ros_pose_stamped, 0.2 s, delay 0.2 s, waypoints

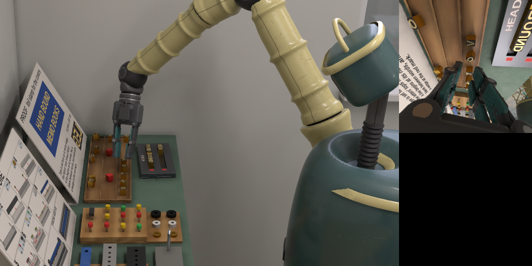R 703 -358 80, -1 46 -89, -100 -1 0, 24. Base. Camera 214 1326 997, 14 -89 -43, -98 -18 5
pose: {position: {x: 0.7026, y: -0.3578, z: 0.0797}, orientation: {x: -0.691, y: 0.682, z: 0.170, w: 0.168}}
gripper: {position: 0.0242}
base: {forward: 0.0000, left: 0.0000, turn_left: 0.000}

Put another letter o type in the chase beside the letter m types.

pose: {position: {x: 0.7603, y: -0.2639, z: 0.0751}, orientation: {x: -0.607, y: 0.757, z: 0.148, w: 0.191}}
base: {forward: 0.0000, left: 0.0000, turn_left: 0.001}
